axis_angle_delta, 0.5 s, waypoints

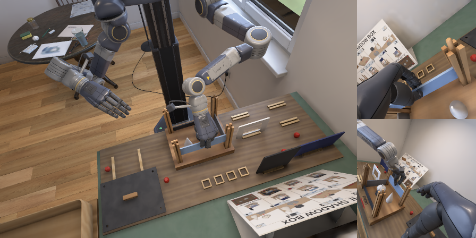R 410 -275 1156, 13 39 -91, 78 53 34, 96, tips 15 -12 123, 21 106 124, 4 106 125, -13 107 122, -28 104 102. L 577 -5 992, 2 0 -100, -100 -4 -2, 0, tips 15 -39 125, 24 -54 126, 7 -55 125, -10 -43 56, -22 -41 51. Base. Camera 953 -127 1708, -59 7 -80, 27 95 -12

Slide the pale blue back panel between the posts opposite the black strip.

right position: 0.0 0.0 0.0
left position: -0.1 0.0 -5.0; rotation: 0.99 0.15 -0.02 0.5; gripper: 0.0; thumb: 0.3 -1.5 -0.6; index: -0.2 0.8 -0.3; middle: -0.1 0.6 -0.3; ring: 0.0 0.1 0.0; little: 0.0 0.0 0.0
base: 0.0 0.0 0.0
